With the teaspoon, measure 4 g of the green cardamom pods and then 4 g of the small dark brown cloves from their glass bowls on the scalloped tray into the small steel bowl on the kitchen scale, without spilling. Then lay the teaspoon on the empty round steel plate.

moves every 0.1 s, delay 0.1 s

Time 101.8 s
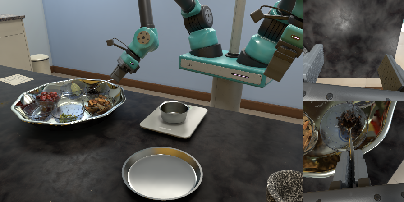C524 R465584494434573482473499596008 L577548399476596517557500582093

R507490495496500513500
R507485494497500510500
R511482492498500507500
R516485490499499504500
R526491484
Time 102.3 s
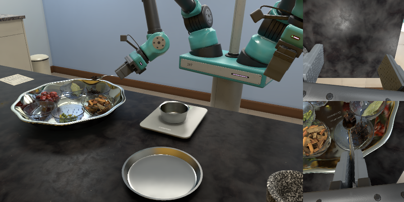C524 R469578491420555478473500596008 L577548399476596517557500582093

R535497480500499501500
R539500477500498501500
R540501477500497501500
R541501477
R541501477500498500500
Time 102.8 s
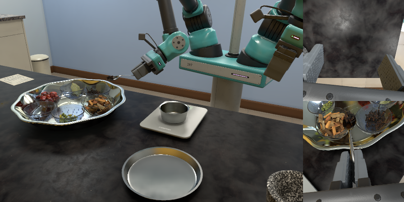C524 R487576480419553475470500595008 L577548399476596517557500582093

R541502477500497500500
R541501477
R541501477499498501500
R541501476499497501500
R541502477
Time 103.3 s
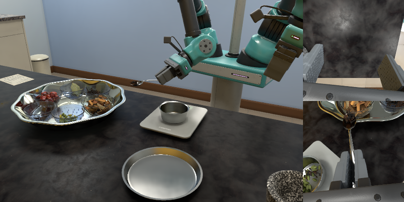C524 R510577467420552471466500594008 L577548399476596517557500582093

R540501477500498500500
R541501477500497500500
R540501478
R540501478500498501500
R535501480500498501500
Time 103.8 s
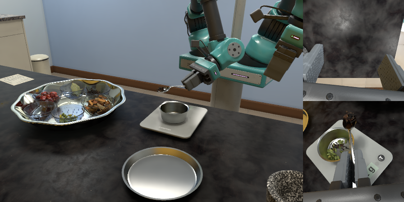C524 R532577455421552468462500593008 L577548399476596517557500582093

R525501485
R514500491499499500500
R506500497
hold
hold
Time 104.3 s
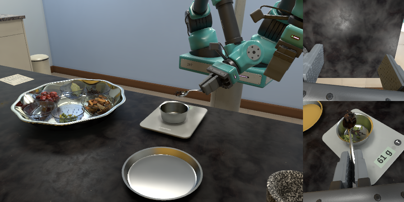C524 R544578448421551466460500592008 L577548399476596517558500582093

hold
hold
R500500500501500498500
R500500499503500495500
R499501499505500489500
